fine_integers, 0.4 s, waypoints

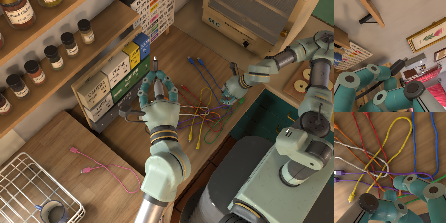R 384 -265 114, 38 19 -90, -81 -40 -43, 21, tips 0 28 103, 12 7 147, -12 7 147. L 434 107 666, 73 -69 -1, 1 -1 100, 14, tips 0 -27 100, 8 -4 145, -8 -4 145. Base. Camera 148 435 1333, 27 -36 -89, -77 -64 2
38442,-26539,11401,-23316,14575,-3229,2108,0,2828,10253,1172,680,14668,-1212,660,14692,43401,10708,66601,14887,6388,6334,1428,0,-2747,10006,781,-351,14478,-829,-440,14514,0,0,0

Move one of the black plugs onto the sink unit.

38429,-26536,11413,-23316,14575,-3231,2091,0,2836,10201,1205,638,14695,-1208,647,14695,49485,22416,66931,14610,10359,9135,0,0,-2738,10013,-170,-278,14037,124,-298,14071,16,-19,-1
